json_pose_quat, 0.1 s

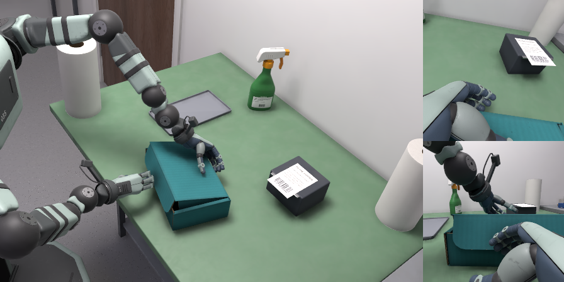R 466 -29 59, 13 82 -56, 97 3 26, 50, tips 12 8 104, 17 70 105, 4 71 105, -11 76 102. L 681 2 83, 39 -76 -52, -67 -63 40, 70, tips 12 2 105, 18 -81 105, 3 -81 105, -11 -80 102. Base. Camera 596 -931 1017, 6 75 -66, 99 1 10
{"right": {"position": [0.466, -0.029, 0.059], "rotation": [0.245, -0.572, -0.674, -0.398], "gripper": 0.050, "thumb": [0.012, 0.008, 0.104], "index": [0.017, 0.070, 0.105], "middle": [0.004, 0.071, 0.105], "ring": [-0.011, 0.076, 0.102]}, "left": {"position": [0.681, 0.002, 0.083], "rotation": [0.347, 0.834, -0.258, 0.343], "gripper": 0.070, "thumb": [0.012, 0.002, 0.105], "index": [0.018, -0.081, 0.105], "middle": [0.003, -0.081, 0.105], "ring": [-0.011, -0.080, 0.102]}, "base": [0.000, 0.000, 0.000]}

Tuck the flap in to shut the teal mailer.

{"right": {"position": [0.472, -0.027, 0.070], "rotation": [0.244, -0.572, -0.674, -0.399], "thumb": [0.013, 0.008, 0.104], "ring": [-0.011, 0.077, 0.102]}, "left": {"position": [0.682, 0.002, 0.081], "rotation": [0.368, 0.839, -0.238, 0.323], "index": [0.018, -0.080, 0.105]}}
